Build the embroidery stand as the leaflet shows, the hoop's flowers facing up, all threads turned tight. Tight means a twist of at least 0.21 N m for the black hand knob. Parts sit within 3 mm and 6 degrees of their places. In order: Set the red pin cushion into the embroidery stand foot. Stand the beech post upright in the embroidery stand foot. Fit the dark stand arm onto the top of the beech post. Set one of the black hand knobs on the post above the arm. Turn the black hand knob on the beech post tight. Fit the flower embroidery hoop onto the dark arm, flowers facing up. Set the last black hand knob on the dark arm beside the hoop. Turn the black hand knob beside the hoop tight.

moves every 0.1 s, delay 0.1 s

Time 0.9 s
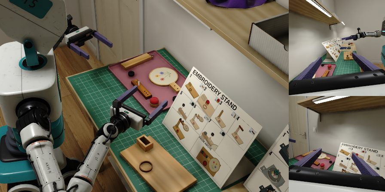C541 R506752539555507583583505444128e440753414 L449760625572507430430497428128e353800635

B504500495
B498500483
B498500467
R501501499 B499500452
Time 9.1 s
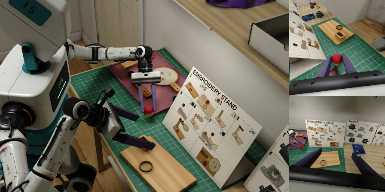C541 R497736474571564529538500408128e414736404 L498803566504570428400500493042e434784649

L481476454496512499500
L483476454496511499500
L486478452496510499500
L491485450496508499500
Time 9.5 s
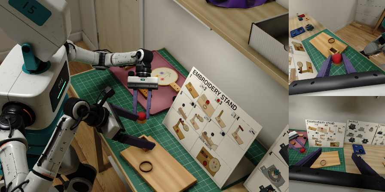C541 R497736474571564529538500408128e414736404 L491793545493566425401501511042e446785638

L496494448496507499500e522507462
L503505449497506500500e519507459
L510514451498505500500e517505459
L514520454500505500500e515502460
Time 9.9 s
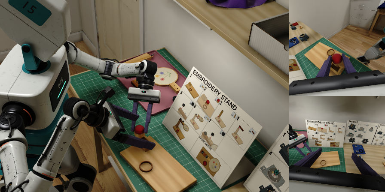C541 R497736474571564529538500408128e414736404 L492794522485563424402502521042e455788620

L515523457501504500500
L512522461501503500500
L509519467501502500500
L505513475501501500500
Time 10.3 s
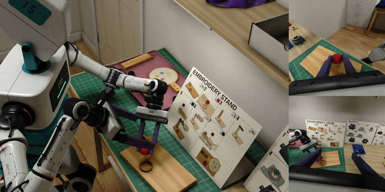C541 R497736474571564529538500408128e414736404 L497803505479564426404501528042e461786605

L501509483501500500500
L500505491
hold
hold
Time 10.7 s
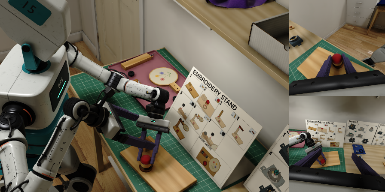C541 R497736474571564529538500408128e414736404 L497806500479565427404500528042e462786601

hold
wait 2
L500502500500500501500
L500504500
L500505500
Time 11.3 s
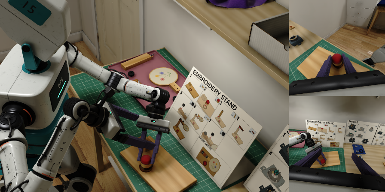C541 R497736474571564529538500408128e414736404 L497807500478564427404499528042e461786601

L500505500501500500500
L500505501
L500505500
L500505500
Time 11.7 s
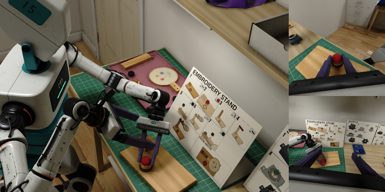C541 R497736474571564529538500408128e414736404 L497809500478565427404499528042e461787601

L499505500
L500505500
L500505500
L500504500
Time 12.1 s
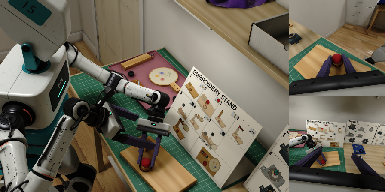C541 R497736474571564529538500408128e414736404 L497811500478565427404499528042e461787601

L500503500
hold
hold
L500500500500500500500
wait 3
L500500500500500500514
hold
hold
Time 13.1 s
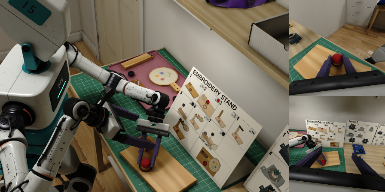C541 R497736474571564529538500408128e414736404 L497811500478565427404500528042e460787601

hold
hold
hold
L501496501
L502486505
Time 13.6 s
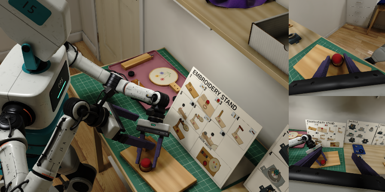C541 R497736474571564529538500408128e414736404 L497811500478565427404500528056e460787601

L503474510501498500500
L505463517504495498500
L508459524506493495500
L511464535508490493500
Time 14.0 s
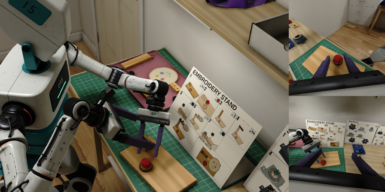C541 R497736474571564529538500408128e414736404 L499796507486569429402502521056e464782607

L512470542509488493500e505485526
L512473545509487493500e503485526
L512475546509487493500e502484527
L511478547509486492500e500484527
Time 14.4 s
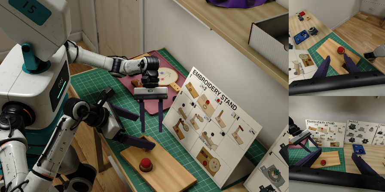C541 R497736474571564529538500408128e413736404 L504783527508578439401512502056e466775619

L509480547509486492500
L506483547508486493500
L504486548508486493500
L503488549508485493500e490481533
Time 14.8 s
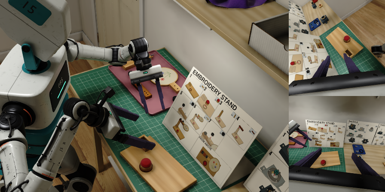C541 R497736474571564529538500408128e414736404 L507776548530583453405525483056e463768632

L501489549507485493500e486479536
L499491549507485493500e484482532
L499491549507485494500e481480534
L498492549506484494500e478478533
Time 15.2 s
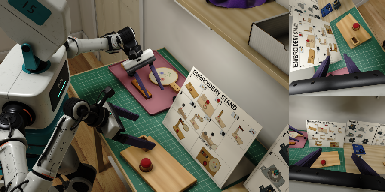C541 R497736474571564529538500408128e413736404 L507771570548583471414538464056e456759647

L496493550506484494500
L495494551506484494500
L495495551505483495500
L494496552504482496500
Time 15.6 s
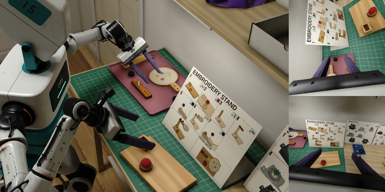C541 R497736474571564529538500408128e413736404 L505768593561579492430548448056e443752660

L493496553503482496500
L492497553502482497500
L492498553501482498500
L493500553500482499500
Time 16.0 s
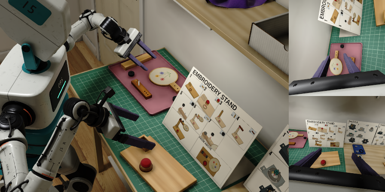C541 R497736474571564529538500408128e413736404 L501767616564576511449553432056e424741670

L492502552499482500500
L492504550497482501500e453454503
L492506548495483501500e460465497
L493508546494483502500e470476496
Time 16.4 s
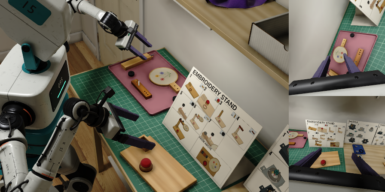C541 R497736474571564529538500408128e413736404 L498768638559577525469550419056e403721672

L493509544493483504500
L494511540492484505500
L495513536492485505500
L496514533491485506500
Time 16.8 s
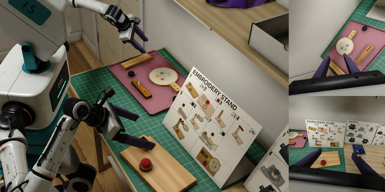C541 R497736474571564529538500408128e413736404 L495773656547584528488537408056e397716671

L496515530491486506500
L496516527491486507500
L497516525490486507500
L497517523490487508500
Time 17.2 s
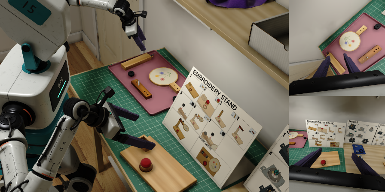C541 R497736474571564529538500408128e413736404 L494780669532592523506522403056e399718672

L497517521491487508500
L497516519491487508500
L497516518491488509500
L497515517491488510500
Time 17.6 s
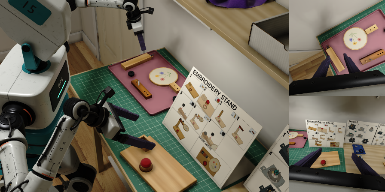C541 R497736474571564529538500408128e413736404 L492788678516598513523509403056e407724673

L497515516491488510500
L497516515492488510500
L496516513492488511500
L496517510492488512500
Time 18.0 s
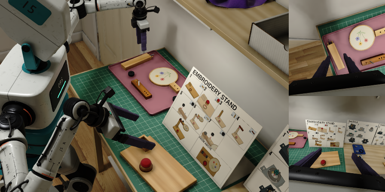C541 R497736474571564529538500408128e413736404 L491794684498600500540501408056e418736672

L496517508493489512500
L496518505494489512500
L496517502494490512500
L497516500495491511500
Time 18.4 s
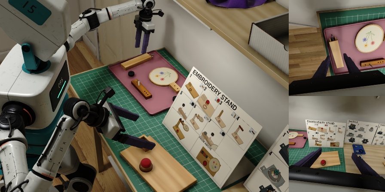C541 R497736474571564529538500408128e413736404 L489802686481597486555498416056e433747667

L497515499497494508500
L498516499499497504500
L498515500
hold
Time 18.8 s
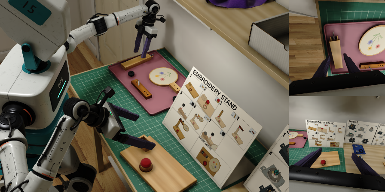C541 R497736474571564529538500408128e413736404 L487809685475595481560500420056e438750663

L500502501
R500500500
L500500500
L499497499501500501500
